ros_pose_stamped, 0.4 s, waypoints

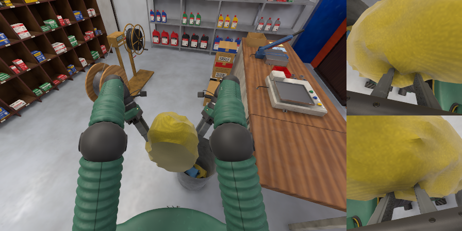R 455 -101 988, -46 47 -75, 85 -1 -53, 41. L 463 114 986, -42 -48 -77, -86 -6 51, 42. Base. Head 0 47. Camera 117 3 1497, 68 0 -74, 0 -100 0
right_pose: {position: {x: 0.4550, y: -0.1014, z: 0.9878}, orientation: {x: -0.709, y: -0.612, z: 0.024, w: 0.350}}
right_gripper: {position: 0.0408}
left_pose: {position: {x: 0.4626, y: 0.1143, z: 0.9857}, orientation: {x: 0.728, y: -0.597, z: -0.013, w: 0.337}}
left_gripper: {position: 0.0420}
base: {forward: 0.0000, left: 0.0000, turn_left: 0.000}
head: {pan: 0.001, tilt: 0.821}

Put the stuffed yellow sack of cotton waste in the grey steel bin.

right_pose: {position: {x: 0.4535, y: -0.0926, z: 0.9900}, orientation: {x: -0.708, y: -0.608, z: 0.013, w: 0.358}}
right_gripper: {position: 0.0393}
left_pose: {position: {x: 0.4597, y: 0.1035, z: 0.9886}, orientation: {x: 0.723, y: -0.597, z: -0.002, w: 0.347}}
left_gripper: {position: 0.0392}
base: {forward: 0.0257, left: 0.0270, turn_left: -0.027}
